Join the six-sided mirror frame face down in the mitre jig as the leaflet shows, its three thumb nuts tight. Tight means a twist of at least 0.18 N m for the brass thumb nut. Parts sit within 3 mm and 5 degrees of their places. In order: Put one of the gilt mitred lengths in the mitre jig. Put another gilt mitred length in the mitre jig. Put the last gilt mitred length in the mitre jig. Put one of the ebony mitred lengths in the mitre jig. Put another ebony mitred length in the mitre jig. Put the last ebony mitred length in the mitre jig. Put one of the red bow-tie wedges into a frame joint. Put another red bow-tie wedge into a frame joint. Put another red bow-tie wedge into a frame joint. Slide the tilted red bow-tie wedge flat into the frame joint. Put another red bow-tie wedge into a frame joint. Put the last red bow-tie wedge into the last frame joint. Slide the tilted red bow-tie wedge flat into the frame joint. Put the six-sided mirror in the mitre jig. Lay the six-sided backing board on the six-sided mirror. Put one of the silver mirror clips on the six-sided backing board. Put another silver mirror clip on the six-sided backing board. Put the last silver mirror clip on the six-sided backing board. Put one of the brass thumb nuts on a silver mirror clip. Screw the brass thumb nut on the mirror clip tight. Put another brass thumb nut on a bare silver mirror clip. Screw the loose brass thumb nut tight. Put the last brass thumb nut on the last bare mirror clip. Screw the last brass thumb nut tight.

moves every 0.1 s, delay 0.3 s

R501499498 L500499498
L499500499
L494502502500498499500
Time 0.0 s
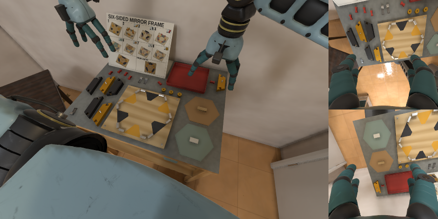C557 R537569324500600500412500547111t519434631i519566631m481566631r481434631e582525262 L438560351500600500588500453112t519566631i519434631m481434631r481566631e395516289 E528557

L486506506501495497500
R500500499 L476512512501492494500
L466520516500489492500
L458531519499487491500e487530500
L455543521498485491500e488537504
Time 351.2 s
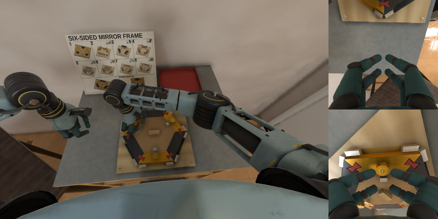C558 R469634310519598492539500592025t518479609i519520609m481520608r481481608e533577295 L421610294500600500510500400007t519512631i519489631m481488631r481511631e372544236 E495558

R500499504501470498500
R500499502500485499500
hold
hold
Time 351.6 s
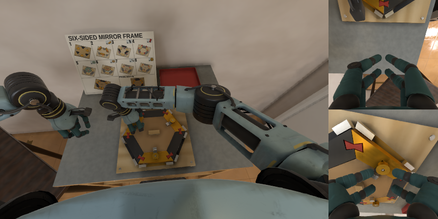C558 R469634313524597508470500595032t518476609i519524609m481524609r481476609e532572297 L421610294500600500510500400007t519512631i519489631m481488631r481511631e372544236 E495558

hold
hold
R501503498
R501507498t500506500i500494500m500494500r500506500
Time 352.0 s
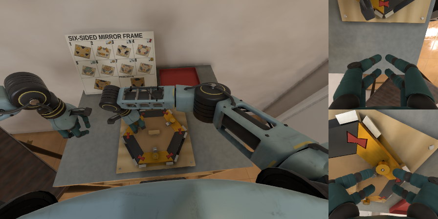C558 R469634314524597511457500590033t518475609i519524609m481525609r481476609e532571297 L421610294500600500510500400007t519512631i519489631m481488631r481511631e372544236 E495558

R501507499t500512500i500488500m500488500r500512500
R501505499m500488500
Rt500502499i500496498m500496498r500504498
R501502500t500504495i500492493m500494494r500506494
R501502500t500508492i500485488m500490490r500510491
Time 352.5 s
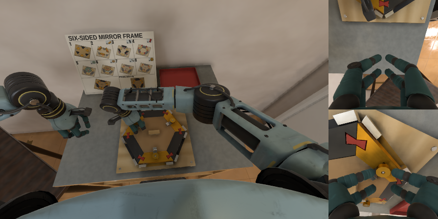C558 R469636314524597511458500591023t518480609i519520609m481520609r481480609e531572297 L421610294500600500510500400007t519512631i519489631m481488631r481511631e372544236 E495558

R501501499500501500500t500509493i500485489m500489491r500510491
R501500498501508500500t500511494i500484490m500491494r500509495
R502499497501516500500m500495499r500505499
R502499496500522500500m500497500r500503500
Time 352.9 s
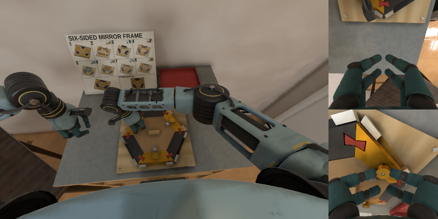C558 R469636314523597511458500591018t518483608i519517608m481511605r481489605e531572297 L420610294500600500510500400007t519512631i519489631m481488631r481511631e372544236 E495558

R502500495500524500500r500503499
R502500495500524500500
R501500495500524500500
R501500495500524500500
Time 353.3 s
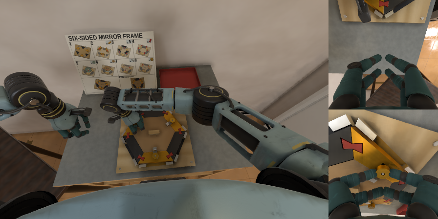C558 R469636313525597508471500596017t518483608i519517608m481506603r481494603e531573296 L420610294500600500510500400007t519512631i519489631m481488631r481511631e371544236 E495558

R501500495500525500500
R500500495500525500500e497501498
R500500495500525500500t500510494i500486490m500498498r500502498
R500500495500524500500
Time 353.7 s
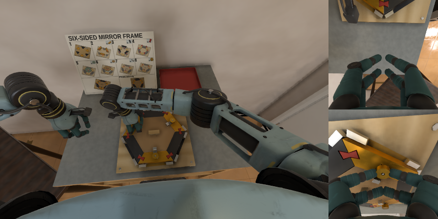C558 R469636312526597500499500600017t518483608i519517608m481506603r481494603e530575295 L420610294500600500510500400007t519512631i519489631m481488631r481511631e371544236 E495558

R500500495500524500500
R499500496500524500500
R499500496500525499500
R499499496500525499500
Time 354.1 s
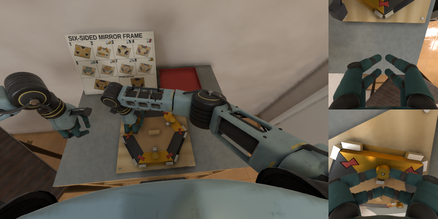C558 R469636310524597493528500596017t518483608i519517608m481506603r481494603e530575294 L420610294500600500510500400007t519512631i519489631m481488631r481511631e371544236 E495558

R499500496500525500500
R498500496500525500500
R498500497500523500500
R499500497500517500500
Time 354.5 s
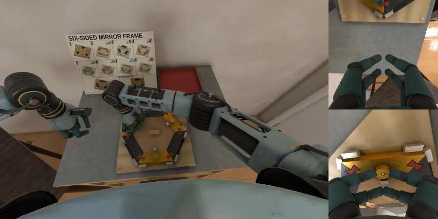C558 R468636309522597486554500584018t518483608i519517608m481506603r481494603e530577294 L420610294500600500510500400007t519512631i519489631m481488631r481511631e371544236 E495558

R500500498
hold
hold
R501499499500500500500
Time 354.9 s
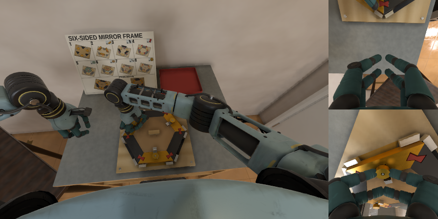C558 R468636308517597481574500567018t518483608i519517608m481506603r481494603e531579293 L420610294500600500510500400007t519512631i519489631m481488631r481511631e371544236 E495558

hold
hold
hold
hold
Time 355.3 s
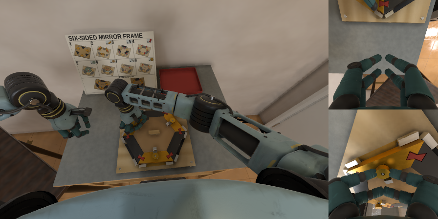C558 R468636307517597481575500566018t518483608i519517608m481506603r481494603e531579293 L420610294500600500510500400007t519512631i519489631m481488631r481511631e372544236 E495558

Rt500506496i500492495m500499499r500501499 Lt500510500i500489500m500489500r500511500
Rt500501500i500499500m500499500r500501500 Lt500522500i500477500m500477500r500523500
Rt500498500i500502500m500502500r500498500 Lt500531500i500467500m500467500r500533500
Rt500496500i500504500m500504500r500496500 Lt500537500i500461500m500462500r500539500
Rt500493500i500507500m500512502r500488502 Lt500533500i500466500m500466500r500534500
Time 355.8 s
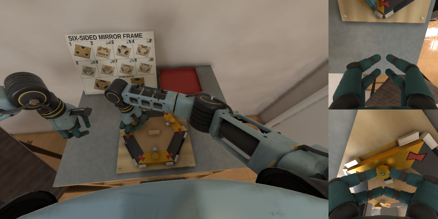C558 R468636307517597481575500566018t518482608i519517608m481506603r481494603e531579293 L421610294500600500510500400016t519516632i519485631m481484631r481515631e372544236 E495558

Rt500493501i500507501m500513504r500487504
Rt500497501i500504501m500512505r500488505 Lt500512499i500485499m500485499r500515499
Rt500501500i500501500m500508504r500492504 Lt500505499
Rt500501500i500499500
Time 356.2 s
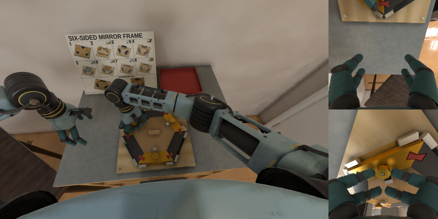C558 R468636307517597481575500566029t518477609i519522609m481513604r481487604e531579293 L421610294500600500510500400098t519558632i519444632m481444632r481556632e372544236 E495558

Rm500503501r500497501
Rm500502501r500498501
hold
hold
hold
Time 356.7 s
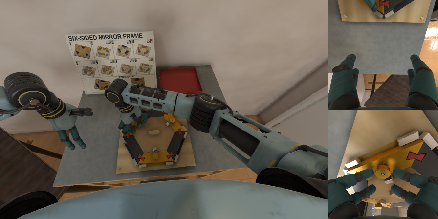C558 R468636307517597480576500566032t518476610i519524609m481523609r481477609e531579293 L421610294500600500510500400112t519566631i519433631m481434631r481567631e372544236 E495558

R501498499
R501496499
R501493499
R502490499
R506486499t500491507i500509508m500510508r500490508e507492507
R514483499501500501500t500482517i500522521m500522521r500478521e517490513
R527481499502500501500t500468520i500533521m500533521r500467521e534490517
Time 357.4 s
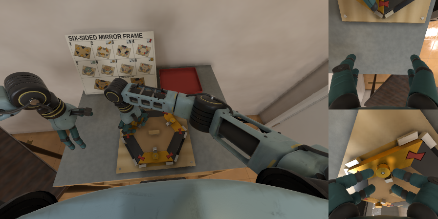C558 R468635307517597481576500566032t518476610i519524609m481524609r481476609e531579293 L421610294500600500510500400112t519566631i519433631m481434631r481567631e372544236 E495558

R543482499502500502500t500467514i500534514m500534514r500466514e550489520
R557484498502500502500i500524505m500524505e563490518
R564486497502500503500
R567486497502500503500t500496500r500495500
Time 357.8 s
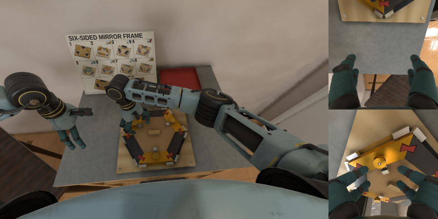C558 R471630307516597482575500566068t518458625i519542626m481542626r481458626e537576297 L421610294500600500510500400112t519566631i519433631m481434631r481567631e372544236 E495558

R567486497503500502500
R567486497503500502500
R566486497503500502500
R566486498503500502500e566487481
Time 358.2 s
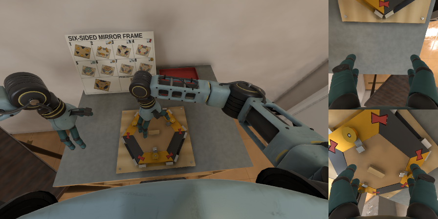C558 R490625307512598486575500566111t518435631i519566631m481566631r481435631e560574301 L420610294500600500510500400112t519566631i519433631m481434631r481567631e371544236 E495558

R567486498503500502500e565484475
R567486498503500502500e563481469
R567487497503500502500
R567487497503500502500
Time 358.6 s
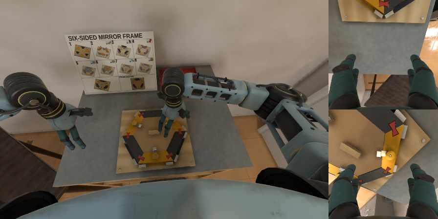C558 R512620307508599491575500566111t518433631i519566631m481566631r481434631e583572297 L420610294501600500510500400112t519566631i519433631m481434631r481567631e371544236 E495558

R567486498503500502500
R566486498503500502500
R565486498503500502500
R559488498503500502500
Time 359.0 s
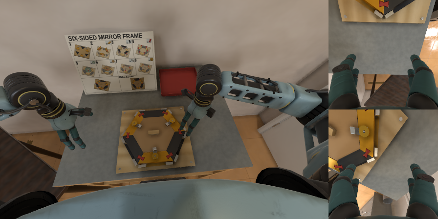C558 R534616306504600495575500566111t518433631i519566631m481566631r481434631e604565284 L420610294500600500510500400112t519566631i519433631m481434631r481567631e371544236 E495558

R549489498
R534493498501500501500
R519495499
R507498499
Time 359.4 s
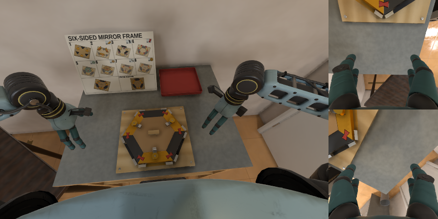C558 R556611306501600499575500566111t518433631i519566631m481566631r481434631e620555265 L420610294500600500510500400112t519566631i519433631m481434631r481567631e371544236 E495558

hold
hold
hold
hold
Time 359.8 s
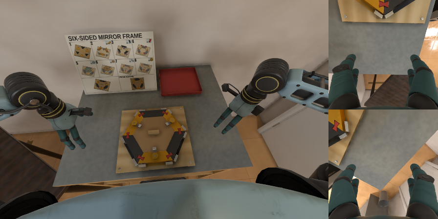C558 R565609306500600500575500566111t518433631i519566631m481566631r481434631e623550256 L420610295500600500510500400112t519566631i519433631m481434631r481567631e371544237 E495558

hold
hold
L499500499
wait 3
R500500499
hold
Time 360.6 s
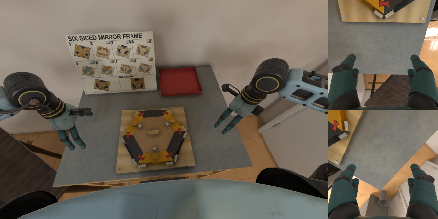C558 R565609306500600500575500566111t518433631i519566631m481566631r481434631e623550256 L420610294500600500510500400112t519566631i519433631m481434631r481567631e371544236 E495558

hold
hold
hold
hold
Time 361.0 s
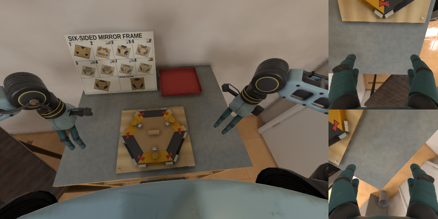C558 R565610306500600500575500566111t518433631i519566631m481566631r481434631e623551256 L420610294500600500510500400112t519566631i519433631m481434631r481567631e371544236 E495558

hold
hold
hold
hold
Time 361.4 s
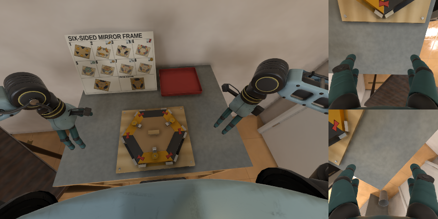C558 R565610306500600500575500566111t518433631i519566631m481566631r481434631e623551256 L420610294500600500510500400112t519566631i519433631m481434631r481567631e371544236 E495558

done
